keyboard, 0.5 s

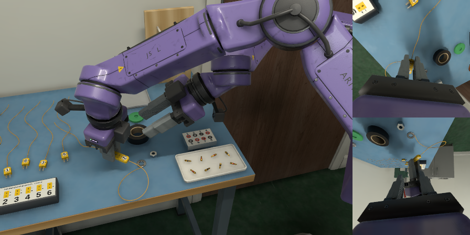R -56 446 532, -81 58 -8, 23 20 -95, 42. L -142 519 514, -5 98 20, 37 -17 91, 15. Camera 585, 1 63 78, 100 -1 0

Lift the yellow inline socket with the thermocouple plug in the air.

R> d1 f5 s19 i11 e12 j8 L> d13 r36 w4 i13 q10 j2 x15
